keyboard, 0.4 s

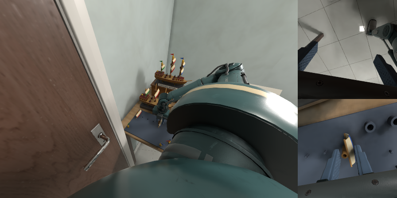R 79 578 419, -3 100 2, 89 4 -45, 28. L -315 546 -375, 0 100 -2, 66 1 75, 110. Base. Head -49 41. Camera 623, 0 66 75, 100 0 0

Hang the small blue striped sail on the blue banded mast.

R> f10
